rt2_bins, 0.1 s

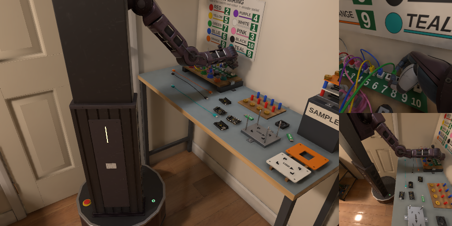R 356 -623 878, 53 30 -79, 50 -86 2, 3, tips 16 27 91, 15 48 92, 6 38 52, -9 36 46, -19 35 43. Base. Camera -1058 -228 1446, 85 -4 -53, -4 -100 1

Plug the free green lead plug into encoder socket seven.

0 131 129 127 127 125 131 255 128 128 128 128 128 128 128 128 128 128 128 128 128 128 128 128 128 128
